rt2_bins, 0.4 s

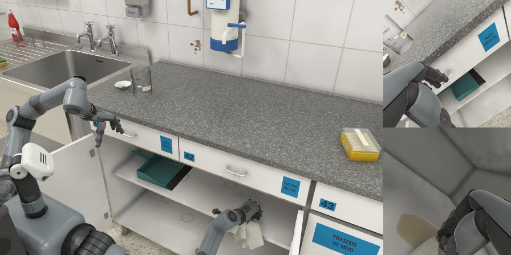R 688 -502 469, 49 -17 -86, 82 -25 52, 0, tips 15 30 122, 23 41 122, 6 43 122, -13 47 121. L 413 20 867, 0 0 -100, -100 0 0, 96, tips 17 13 122, 29 -106 123, 6 -107 125, -18 -107 121. Camera -314 -818 1544, 72 45 -52, 52 -85 -2

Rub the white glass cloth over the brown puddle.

0 128 128 127 128 128 128 255 128 128 128 128 128 128 128 128 128 128 128 128 128 128 128 128 128 128 0 128 128 128 128 128 128 128 128 128 128 128 128
